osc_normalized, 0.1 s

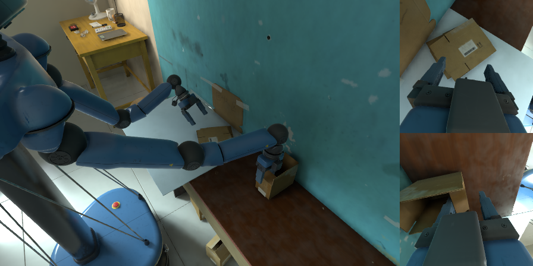R 675 -391 119, -11 0 -99, -99 -2 11, 59. L 647 75 143, 23 -60 -77, -93 -36 0, 94. Camera 170 -789 925, 36 65 -67, 84 -53 -7

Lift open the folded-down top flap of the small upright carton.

[0.000, 0.000, 0.000, 0.000, 0.000, 0.000, 0.60, 0.000, 0.000, 0.000, 0.000, 0.000, 0.000, -1.00]
